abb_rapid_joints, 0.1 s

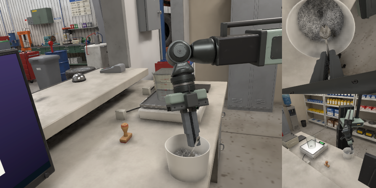R joints 22 90 20 -95 -102, 628 -138 122, 5 35 -93, -99 16 1, 6. Torso joints 761. Camera 939 319 450, -32 -90 -30, -93 36 -9
MoveAbsJ [22.0,90.1,20.2,-94.9,-102.1], vmax, fine, tool0;
g_MoveTo 6.4;
Set_torso [761.1];

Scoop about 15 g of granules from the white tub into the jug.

MoveAbsJ [22.2,90.6,20.7,-95.1,-102.3], vmax, fine, tool0;
g_MoveTo 0.0;
Set_torso [750.5];
